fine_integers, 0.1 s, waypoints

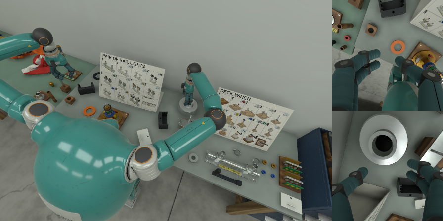R 555 -260 144, 0 0 -100, -87 -50 0, 71, tips 0 -45 145, 12 43 147, -12 43 147. L 312 377 263, 1 0 -100, 43 -90 0, 26, tips 0 22 145, 12 -21 147, -12 -21 147. Base. Camera -119 -320 954, 54 14 -83, 37 -93 9
55502,-26019,14424,-27141,15735,-35,7094,0,-4494,14540,1151,4304,14673,-1152,4316,14708,31171,37670,26264,30616,6905,113,2599,0,2217,14544,1152,-2090,14656,-1152,-2094,14710,0,0,0

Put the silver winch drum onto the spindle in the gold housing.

58073,-29360,13947,-27152,15845,-190,7126,0,-4482,14581,1152,4340,14674,-1152,4353,14709,31179,37677,26262,30589,6911,150,2578,0,2188,14536,1152,-2063,14660,-1152,-2136,14702,-2,1,1
